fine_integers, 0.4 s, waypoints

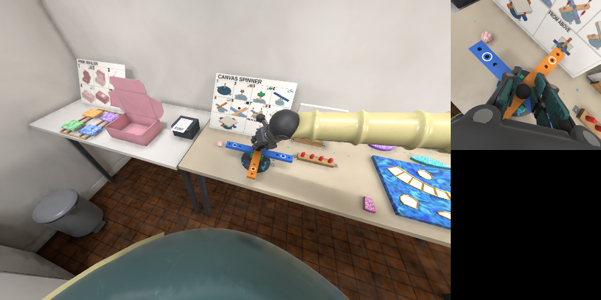R 607 188 113, 40 39 -83, 70 -71 0, 29. Base. Camera 118 44 576, 58 38 -72, 55 -84 0
60667,18806,11300,-26010,-10662,-7935,2850,0,0,0

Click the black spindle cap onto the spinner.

60661,18744,9964,-26008,-10669,-7942,0,-8,1,1
